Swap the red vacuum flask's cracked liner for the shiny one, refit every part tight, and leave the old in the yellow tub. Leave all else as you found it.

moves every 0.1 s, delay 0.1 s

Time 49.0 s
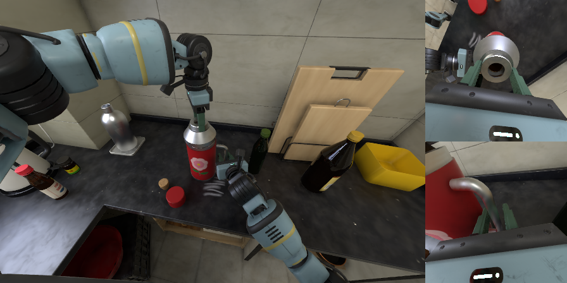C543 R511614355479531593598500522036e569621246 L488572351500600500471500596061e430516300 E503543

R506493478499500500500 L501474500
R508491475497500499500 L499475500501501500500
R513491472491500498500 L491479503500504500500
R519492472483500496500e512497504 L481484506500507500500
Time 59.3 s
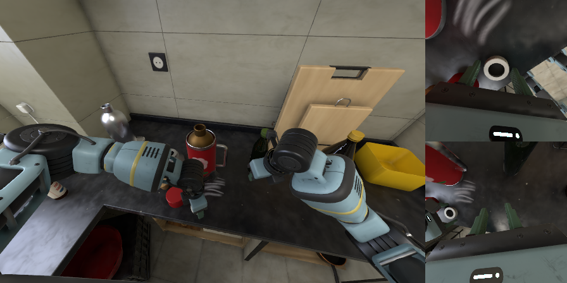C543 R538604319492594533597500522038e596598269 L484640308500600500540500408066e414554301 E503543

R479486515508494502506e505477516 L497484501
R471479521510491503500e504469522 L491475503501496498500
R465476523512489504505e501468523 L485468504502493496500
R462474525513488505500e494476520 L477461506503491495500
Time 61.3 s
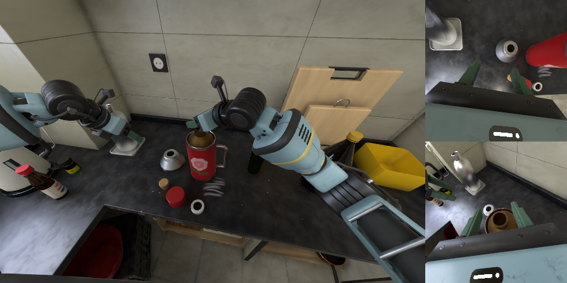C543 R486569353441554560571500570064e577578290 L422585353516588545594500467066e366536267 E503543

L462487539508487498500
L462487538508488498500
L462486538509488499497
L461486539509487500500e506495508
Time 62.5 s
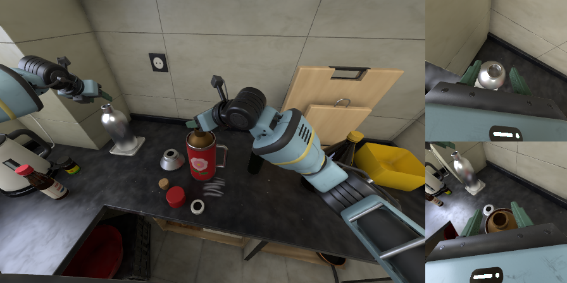C543 R486569353441554560571500570064e577578289 L381570393492571570599500512063e375535278 E503543

L501500500
hold
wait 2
R501506500
R502512500
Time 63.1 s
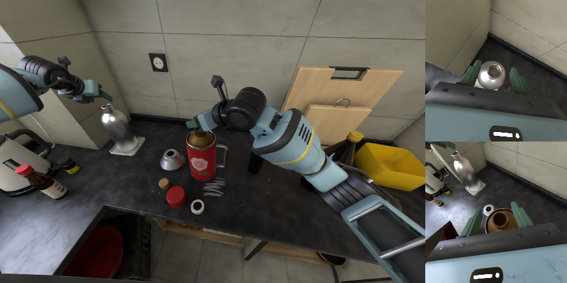C543 R486569353441554560571500570064e577578290 L381570393492571570599500512063e375535278 E503543

R502516500
R501516500
R501515500
R500512500
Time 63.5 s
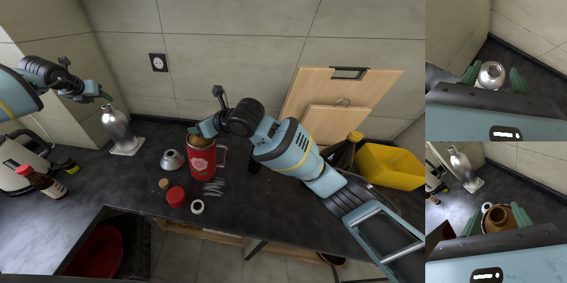C543 R487576353441554560571500570064e579581288 L381570393492571570599500512063e375535278 E503543

R500507500
hold
hold
R500500500500499500460
R500500500500499500460
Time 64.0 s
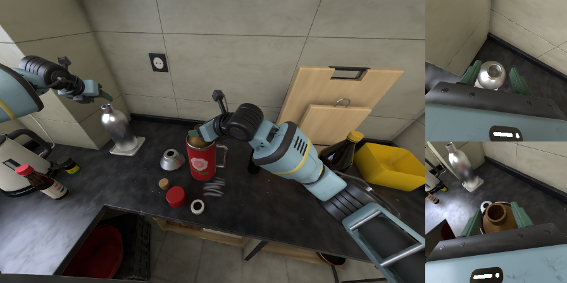C543 R487578353441554560571500570064e579583287 L381570393492571570599500512063e375535278 E503543

R500500500500500500460
R500500500500500500460
R500500500500500500490
R500500500500500500490
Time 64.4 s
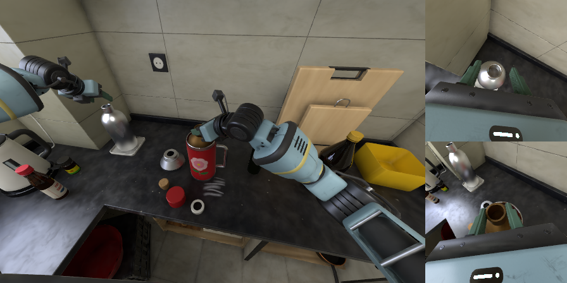C543 R487578353441554560571500571041e579583287 L381570393492571570599500512063e375535278 E503543

R500500500500500500490
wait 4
R500493500
R500485500
R499473500
R500464500e494483510
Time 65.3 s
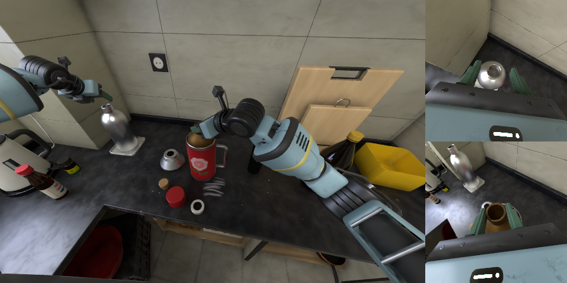C543 R487574353441555559571500571041e579581288 L381570393492571570599500512063e375535278 E503543

R500457500
R500455500
R500453501
R500454501 L500500500
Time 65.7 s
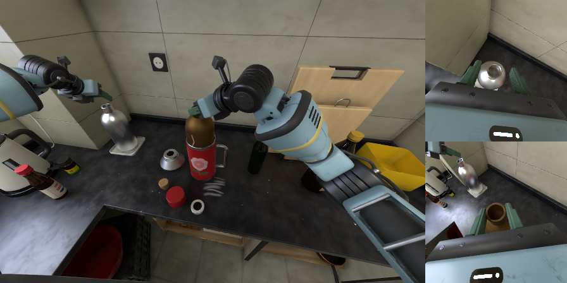C543 R487556353441555559571500571041e576571292 L381570393492571570599500512063e375535278 E503543

R500453500
R500453500
R500454500e488470507
R502455500501501501500
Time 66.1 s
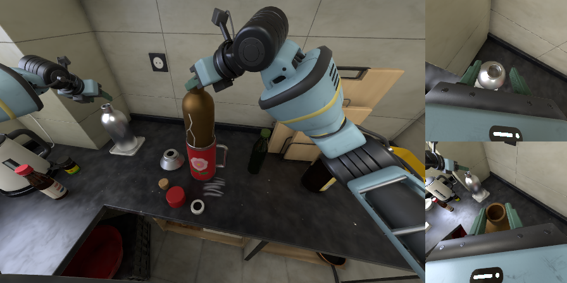C543 R487533353441555559571500571041e572554297 L381570393492571570599500512063e375535278 E503543

R508459499501502501500
R518464498501503501500
R534474496500505500500
R546482495500507500500
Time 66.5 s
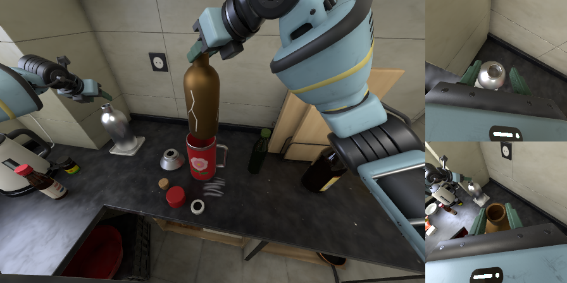C543 R495518351444555562574500567041e574545297 L381570393492571570599500512063e375535278 E503543

R553485494501508501500
R555487493500508501500
R556488493500509500500
R556488493500509500500
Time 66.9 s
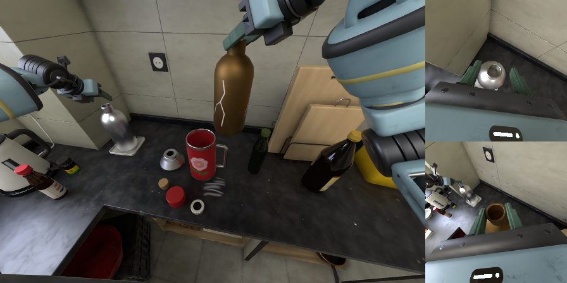C543 R515513349450554568581500559041e585544295 L381570393492571570599500512063e375535278 E503543

R556488493500509500500e530499488
R556488493500509500500e530497486
R555488493500508500500e537491480
R556487492501508500500e538489477
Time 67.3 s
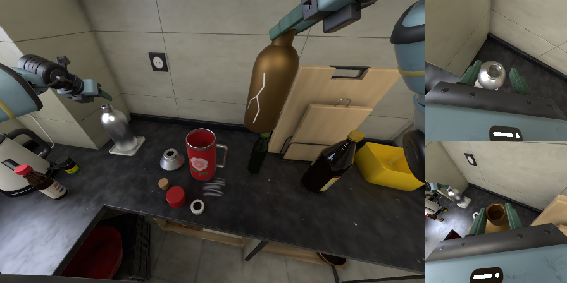C543 R539508345460554574588500548041e599543289 L381570393492571570599500512063e375535278 E503543

R556488492501509500500
R556488492500509500500
R556488492500509500500e530489474
R556488492500509500500e530488471
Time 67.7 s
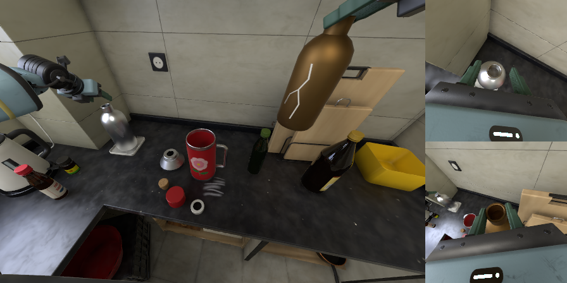C543 R564503342470554578593500536041e614539280 L381570393492571570599500512063e375535278 E503543

R557490491500511500500
R557493490500512500500
R557498489500514500500
R557498488500516500500
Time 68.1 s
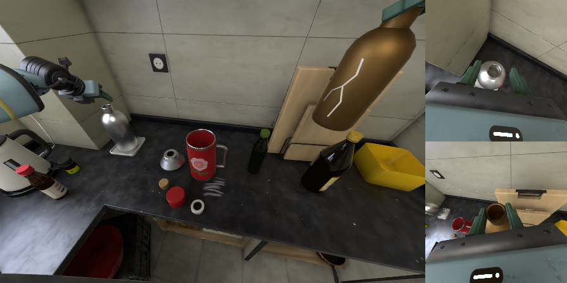C543 R592500337486554583599500517041e627538265 L381571393492571570599500512063e375536278 E503543

R557499487500516500500
R557499487500516500500
R558500487500517500500
R558500487500517500500
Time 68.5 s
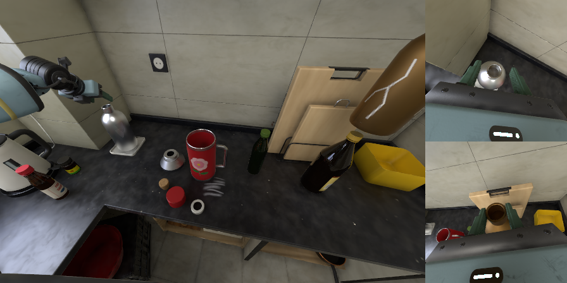C543 R617500332507554584600500492041e634538255 L381570393492571570599500512063e375535278 E503543

R557500487500516500500
R556502489500516500500
R553509495500515500500
R549517502500514500500
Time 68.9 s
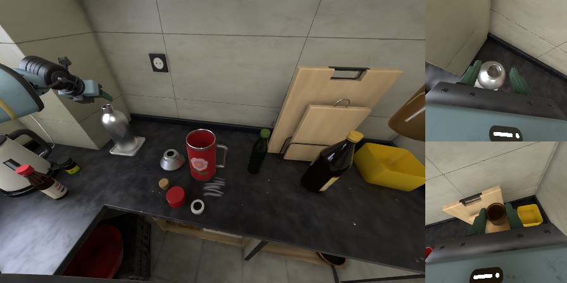C543 R638501328524554580596500471041e637538248 L381570393492571570599500512063e375535278 E503543

R545526510500513500500
R541532516500512500500
R540535519500512500500
R540535519499511500500
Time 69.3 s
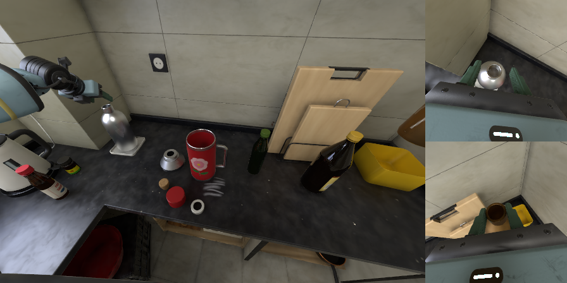C543 R658513333539554575589501454041e640542243 L381570393492571570599500512063e375535278 E503543

R540535518499511500500
R539535518500511500500
R538536518500512500500
R538535519499512500500
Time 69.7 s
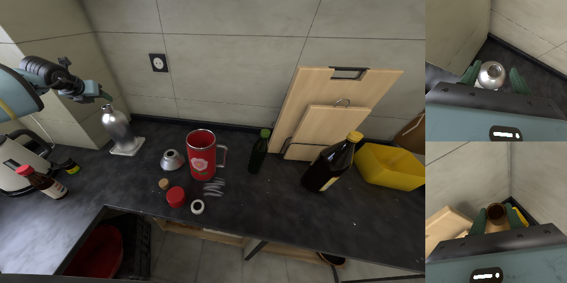C543 R678530341553554566578500437041e639547245 L381570393492571570599500512063e375535278 E503543

R538535519499511500500
R537534518500511500500
R531529515500509500500
R523522512500507500500
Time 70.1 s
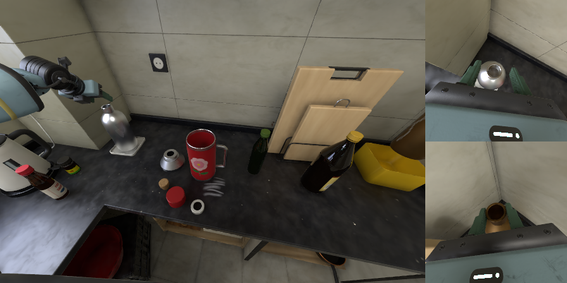C543 R695545349562554556567500426041e635550254 L381570393492571570599500512063e375535278 E503543

R511511507500504500500
hold
R498498501
hold
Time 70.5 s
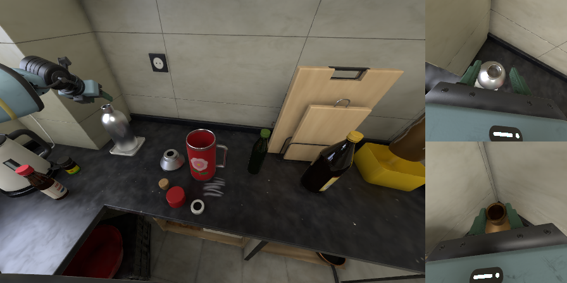C543 R698548351564554554564500423041e633550257 L381570393492571570599500512063e375535278 E503543

hold
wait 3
R499498501
hold
R499499500
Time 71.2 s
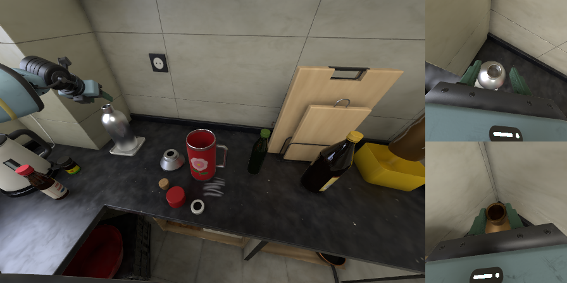C543 R698548351564554554564500423041e633549258 L381570393492571570599500512063e375535278 E503543

hold
hold
R500508499
R500519499
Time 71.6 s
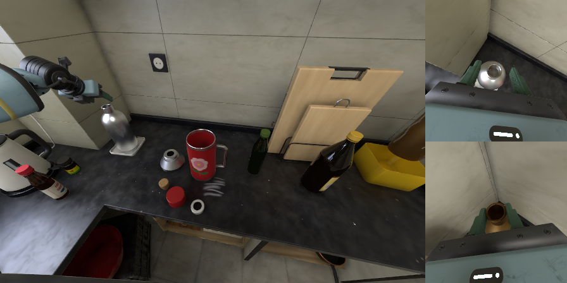C543 R698548351564554554564500423041e633550258 L381570393492571570599500512063e375535278 E503543

R500529499
R500534499
R499537499499500500500
R499536499
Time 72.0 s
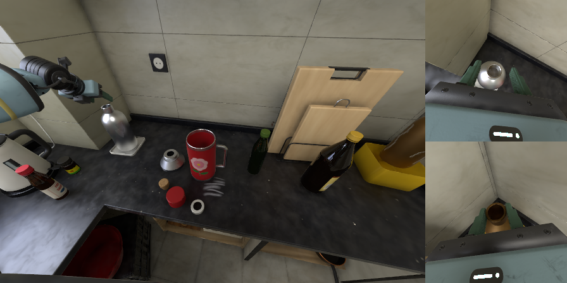C543 R698561351564554554564500423041e634555254 L381570393492571570599500512063e375535278 E503543

R500533499
R500529499
R500522499
R499516499
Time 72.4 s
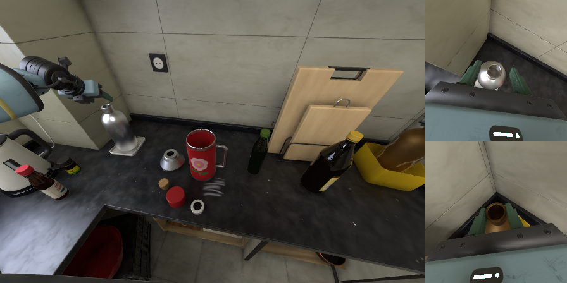C543 R698576351564555554564500423041e634561251 L381570393492571570599500512063e375535278 E503543

R499510499
R499507499
hold
R500503500
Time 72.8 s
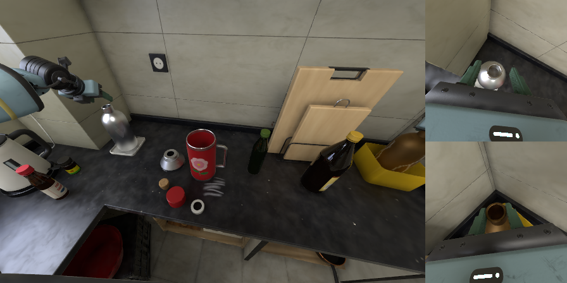C543 R698579351564554554564500423041e635562251 L381570393492571570599500512063e375535278 E503543

hold
hold
R500500500500500500500
hold
hold
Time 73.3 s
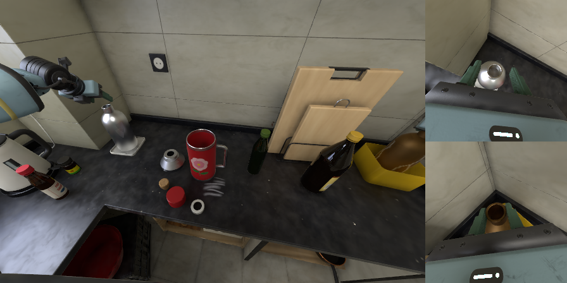C543 R698579351564554554564500423041e635562250 L381571393492571570599500512063e375536278 E503543

hold
R500499500
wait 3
R500499500500500500517 L500501500
R500500500 L499505504
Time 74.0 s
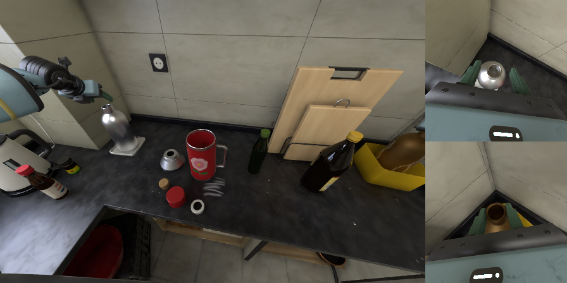C543 R698579351564554554564500423043e635562250 L381570393492571570599500512063e375535278 E503543

R499500500 L499511507
R500497501 L500516506
R500491501 L500519504
R497484498 L499519502
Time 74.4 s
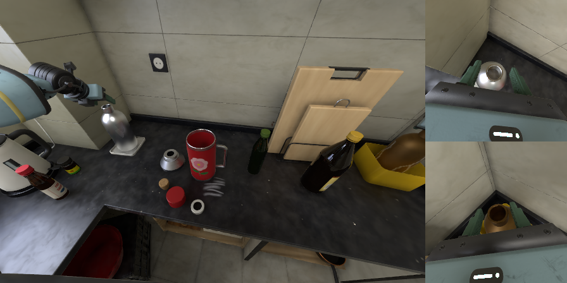C543 R698578351564554554564500423058e635562250 L381576395492571570599500512063e376537280 E503543

R493477493 L500515501501500500460
R487475486 L500508499501500500460
R481475480 L500502499500500500460
R480478479 L500500500500500500460
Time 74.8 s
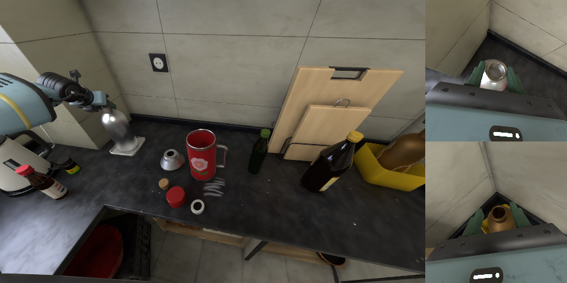C543 R694569347564554554564500423058e637559247 L381581396492571570599500512041e376540280 E503543

R482483482 L500500500500500500490
R489491490 L500500500500500500490
L500500500500500500490
hold
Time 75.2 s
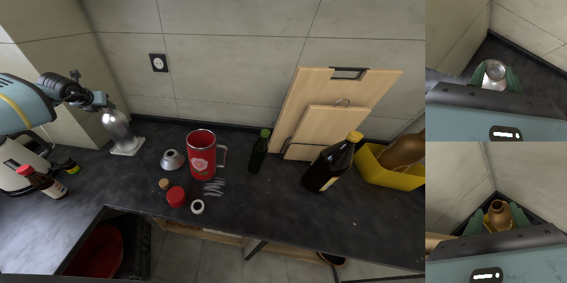C543 R687563340564554554564500423058e641556238 L381581396492571570599500512041e377540280 E503543

R501500500
hold
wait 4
R501500499
hold
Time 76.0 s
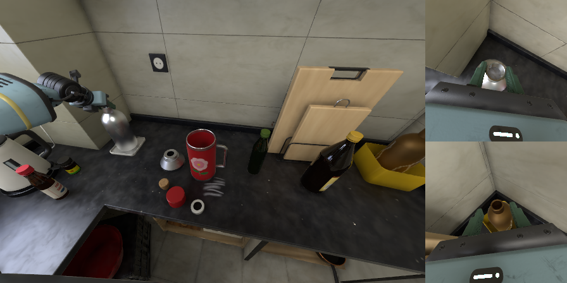C543 R687563340564554554564500423058e641556238 L381581396492571570599500512041e376540280 E503543

hold
hold
L500493500
L502486499
R500500500 L509476497500502500500
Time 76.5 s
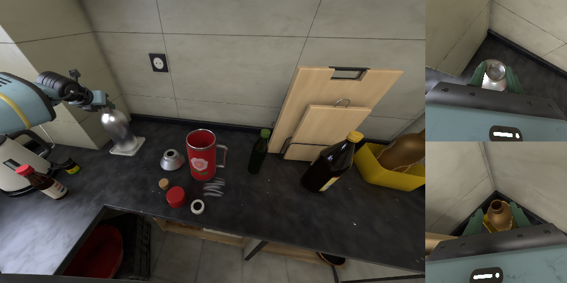C543 R688563340564554554564500423058e641556238 L381579395492571570599500512041e376539280 E503543

L518471493500504500500
L529468489501507500500
L537468486501510500500
L542468485501511500500e496486494
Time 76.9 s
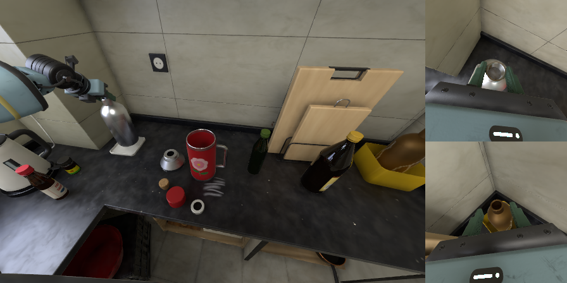C543 R688563340564554554564500423058e641556238 L393566391499571570600500502041e375534278 E503543

L543468485500511500500e499486495
L543468484500511500500e500488496
L543468484501512499500e501488498
L543469484501512499500
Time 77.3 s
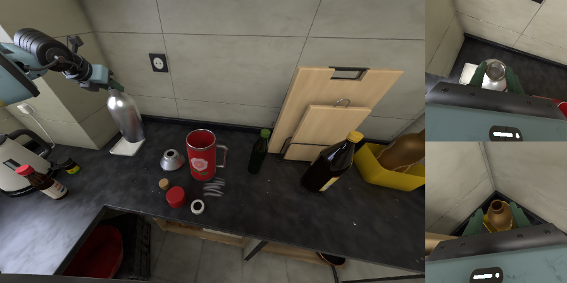C543 R688563340564554554564500423058e641556238 L411553384511571570599500485041e374529276 E503543

L543468484500511500500
L543469483500511500500
L543467484501511500500
L542469484501511500500
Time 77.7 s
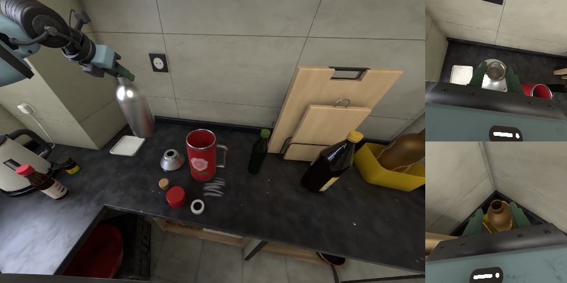C543 R688563340564554554564500423058e641556238 L430539377522571567595500469041e378523278 E503543

L542469483500511500500e512484505
L542470483500511500500e513483505
L543471483501511500500e514485506
L545478482501511499500e514488507
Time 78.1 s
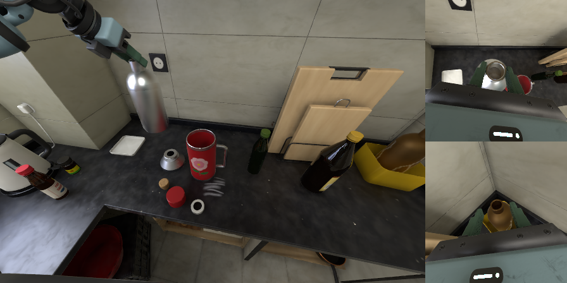C543 R688563340564554554564500423058e641556238 L446528370531571563589500455041e382518280 E503543

L547488481500511500500
L550493480500511500500
L551497479500511500500
L550499479501511500500
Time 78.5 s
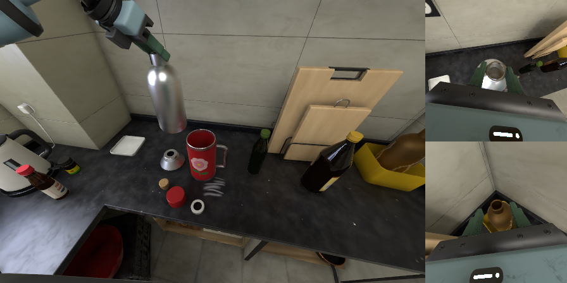C543 R688563340564554554564500423058e641556238 L470523361543571556579500439041e391514285 E503543

L548499480501511500500
L542499483500509499500e518494508
L532499486500507500500e515494506
L517499492500504500500e508497503
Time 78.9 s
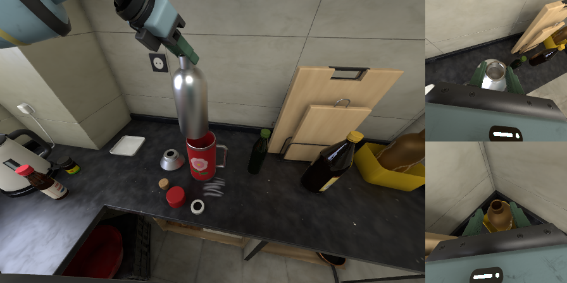C543 R688563340564555554564500423058e641556238 L486523354550571550571500430041e396512288 E503543

L505498497
L499500500
hold
hold
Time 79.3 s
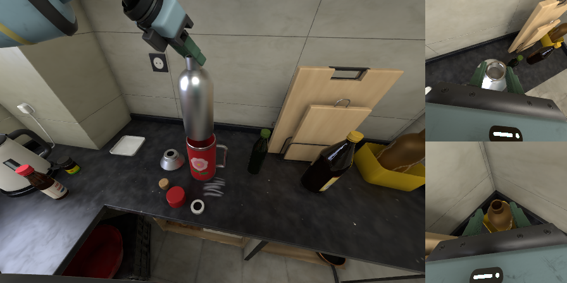C543 R688563340564554554564500423058e641556238 L489523353551571549570500428041e399511288 E503543

L500505500
L500512500
L499520500
L500525499
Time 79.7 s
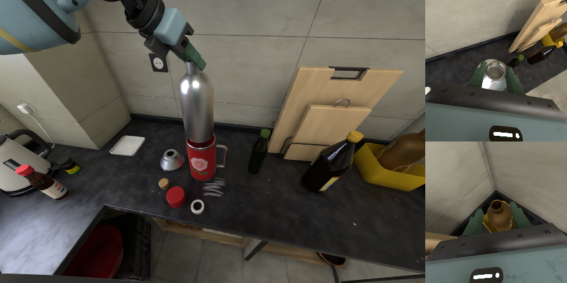C543 R688563340564554554564500423058e641556238 L489528353551570549570500428041e397514289 E503543

L500532499
L500535499
L499538499e494515502
L499538499e494513501
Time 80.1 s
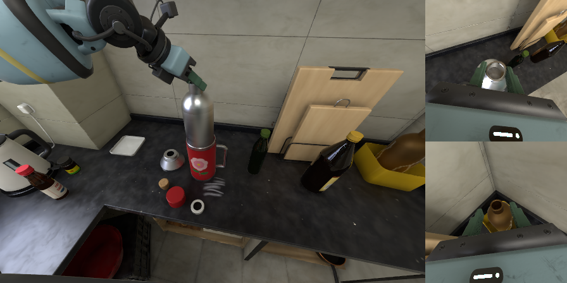C543 R688563340564555554564500423058e641556238 L489543353551570550570500428041e394520290 E503543

L499539499e494514501
L500538499e497516503
L500539499e497515503
L499538499
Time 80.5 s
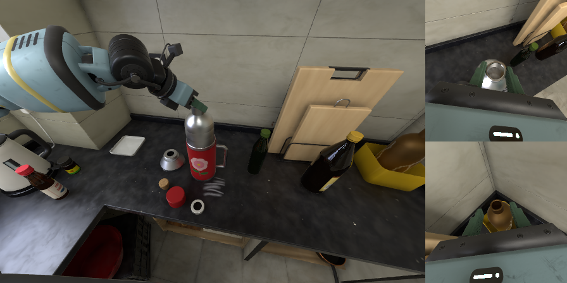C543 R688563340564555554564500423058e641556238 L489558353551570550570500428041e393525290 E503543

L499536499
L499534499
L500527499
L500520499
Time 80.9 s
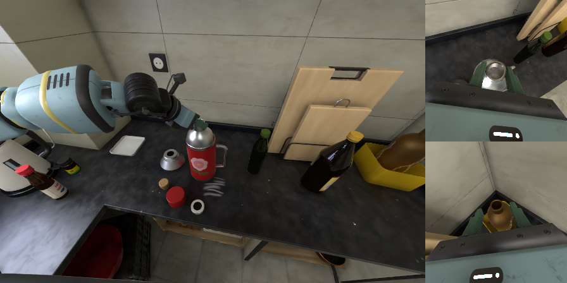C543 R688563340564555554564500423058e641556238 L489574353551570550570500428041e392533291 E503543

L500513499
L499508499
L499503499
L499502499
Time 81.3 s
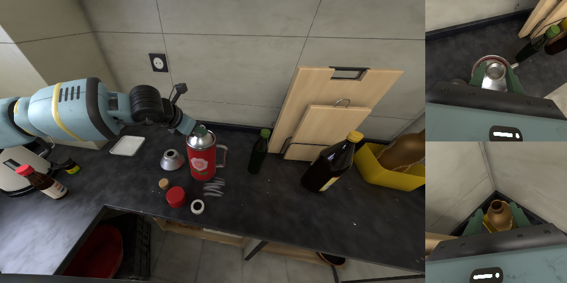C543 R688563340564554554564500423058e641556238 L489579353551570550570500428041e391536292 E503543

hold
hold
L500499500
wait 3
L499500500500500500517
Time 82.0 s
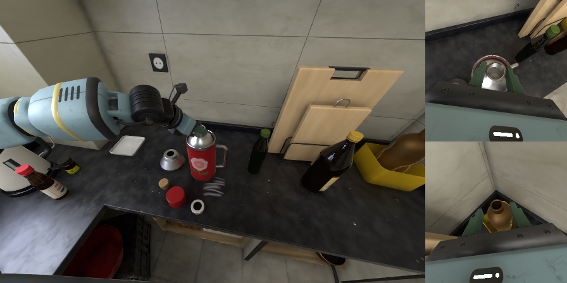C543 R688563340564555554564500423058e641556238 L489579353551571550570500428041e392536292 E503543

hold
hold
hold
L501498500
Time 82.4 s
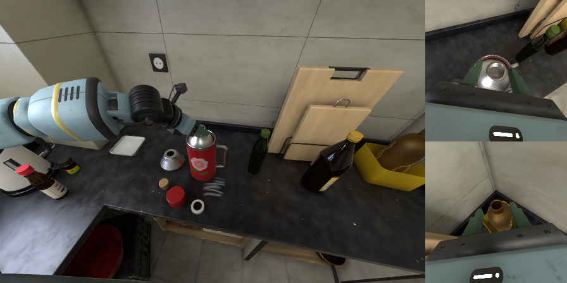C543 R688563340564554554564500423058e641556238 L489579353551570550570500428058e392537292 E503543

L501493499
L500488497499501501500
L499485492498501502500
L499486482497502503500
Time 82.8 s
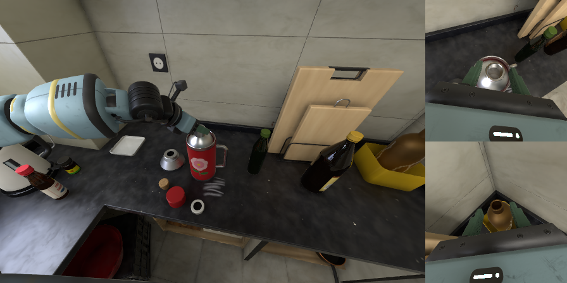C543 R688563340564554554564500423058e641556238 L489576352551571549569500428058e392535292 E503543

L498492467495504506500
L498498456493505508503e497485495
L498503452491505509500e498485496
L497512455491506510500e501491499
